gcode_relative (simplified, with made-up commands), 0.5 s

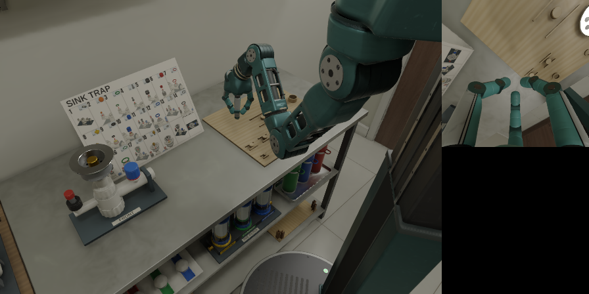R 366 -326 141, 0 1 -100, -94 33 0, 21, tips 0 -19 153, 16 10 153, -16 9 152. Base. Camera 171 529 783, 21 -70 -68, -96 -27 -2

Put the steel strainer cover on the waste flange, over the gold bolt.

G91 G1 X-84.3 Y-77.3 Z-36.4 A-0.5 B0.1 C-16.7 S21.7
